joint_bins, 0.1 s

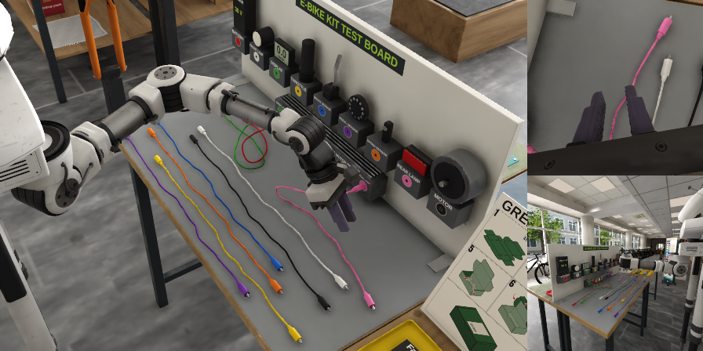R joints -28 94 87 98 -91 -62 -8, 776 -291 99, 22 -45 -86, -90 -44 1, 25. Torso joints 608. Base. Camera 141 -952 1036, 40 63 -67, 84 -54 0

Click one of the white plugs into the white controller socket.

131 126 128 126 122 127 143 58 128 128 128 128
